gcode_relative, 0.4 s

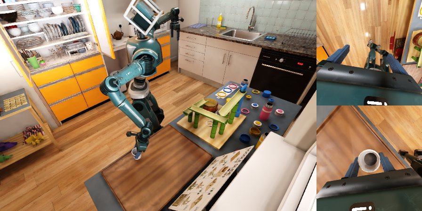R -43 -590 67, -42 -8 -90, -18 98 0, 57. L 302 358 472, 1 0 -100, 34 -94 1, 110. Base. Camera 131 -1189 896, -2 79 -62, 100 -3 -6

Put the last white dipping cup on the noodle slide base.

T1 G91 G1 X57.8 Y26.1 Z48.0 A-0.3 B-0.3 C7.0 S48.6
